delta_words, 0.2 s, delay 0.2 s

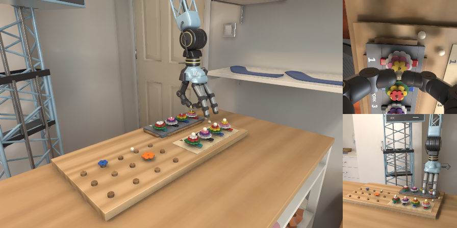R 86 291 938, 0 100 -1, 71 -1 -70, 6, tips 0 -17 158, 30 100 173, 0 12 160, -30 101 173. Camera 373, 0 32 95, 100 1 0

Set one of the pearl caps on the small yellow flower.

R down 11 close 6t500503499i500501500m500496498r500500500
